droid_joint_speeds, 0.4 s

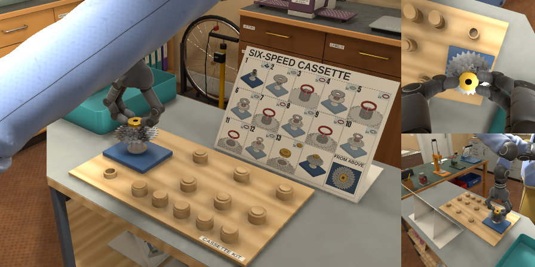R joints -45 134 45 112 -70 24 72, 704 -355 115, -1 0 -100, 25 97 0, 31, tips 0 -28 158, 15 26 161, -15 26 160. Torso joints 573. Base. Camera -315 -760 691, 85 19 -49, 23 -97 1

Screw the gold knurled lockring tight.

[0.00, 0.00, 0.01, 0.00, 0.00, 0.00, 0.19, 0.89, 0.000, 0.003, 0.000, 0.000, -0.003, 0.000, 0.000, -0.003, 0.000, 0.000, 0.000, 0.000, 0.000]
